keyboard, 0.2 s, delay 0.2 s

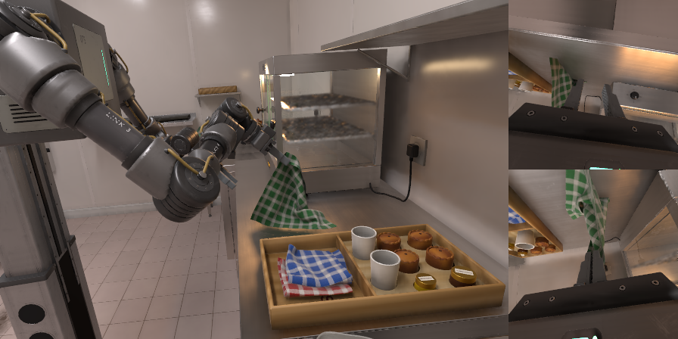R 72 251 867, 70 69 15, -21 0 98, 2. L -96 351 980, 68 73 -5, 7 0 100, 35. Base. Camera 456, -2 30 95, 100 7 0

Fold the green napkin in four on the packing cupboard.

R> x1 L> d3 f10 s30 e2 l2 x3
